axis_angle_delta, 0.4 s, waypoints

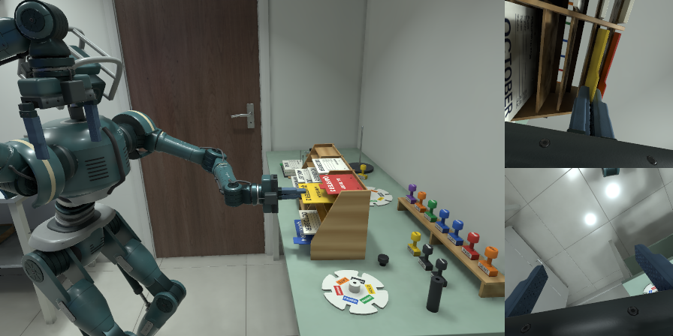R 356 -323 447, 0 0 -100, 0 100 0, 110. L 703 139 184, 96 29 1, -1 1 100, 2. Base. Camera 878 -765 594, -33 88 -33, 94 33 -4

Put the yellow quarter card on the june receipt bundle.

right position: 0.0 0.0 0.0
left position: -8.8 1.0 0.9; rotation: 0.32 -0.68 0.67 0.2; gripper: 0.0
base: 0.0 0.0 0.0
